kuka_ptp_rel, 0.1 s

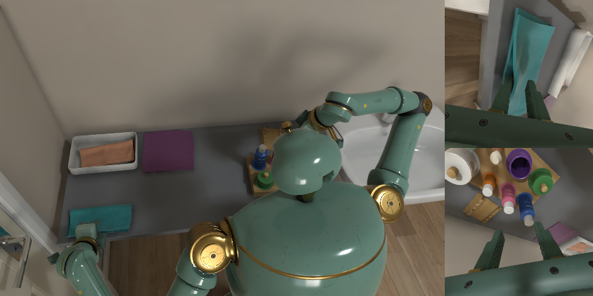R joints 139 43 -74 133 -102 104 -158, 408 -99 221, 32 26 -91, -64 77 0, 48. L joints -25 33 75 125 115 -93 -90, 350 539 28, 74 -10 -67, 66 -10 75, 22. Torso joints 140. Base. Camera -149 337 996, 58 -21 -79, -27 -96 6

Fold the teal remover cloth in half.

L: PTP_REL {A1 -1.58, A2 0.72, A3 1.01, A4 0.29, A5 0.66, A6 -0.85, A7 1.11}
L: GRIP(22.5)
